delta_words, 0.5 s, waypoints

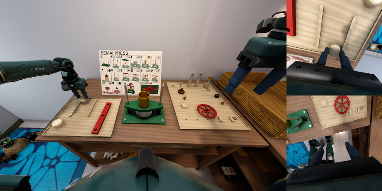R 279 162 206, 1 100 0, 100 -1 -3, 70. L -379 404 437, 0 100 0, -100 0 0, 36. Base. Head 2 42. Camera 466, 0 67 74, 100 0 0

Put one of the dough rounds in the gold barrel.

R right 0 L right 92 up 69 near 65 tipaway 0 close 3
